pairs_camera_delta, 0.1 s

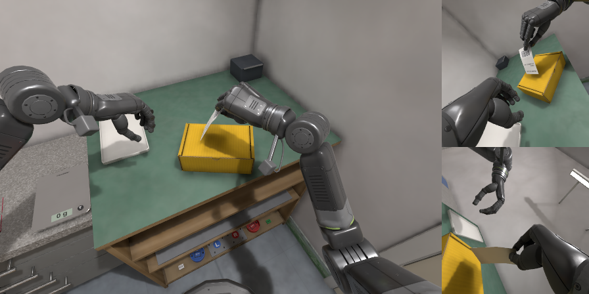R 1 -97 526, -45 -11 89, -71 -55 -43, 0, tips 16 41 124, 17 52 125, 6 45 63, -10 43 57, -22 42 52. L -196 -37 513, 11 55 83, -63 68 -38, 21, tips 15 -29 125, 21 -65 125, 4 -64 125, -12 -65 122, -27 -67 109. Base. Head -4 46. Camera 1373, -1 -66 -75

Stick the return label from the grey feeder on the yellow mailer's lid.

R: position x=-10 y=+12 z=-3 rotation rx=+7.2 ry=-1.4 rz=+0.4 thumb thumb_x=+1 thumb_y=+7 thumb_z=-3 index index_x=+1 index_y=-6 index_z=-2 middle middle_x=+0 middle_y=+0 middle_z=+0 ring ring_x=+0 ring_y=+0 ring_z=+0 little little_x=+0 little_y=+0 little_z=-1 | L: position x=+0 y=+0 z=+0 rotation rx=+0.0 ry=+0.0 rz=+0.0 grip=-1 thumb thumb_x=+0 thumb_y=+0 thumb_z=-1 index index_x=+0 index_y=+0 index_z=+0 middle middle_x=+0 middle_y=+0 middle_z=+0 little little_x=+0 little_y=+0 little_z=+0 | base forward=+0 left=+0 turn_left=+0.0
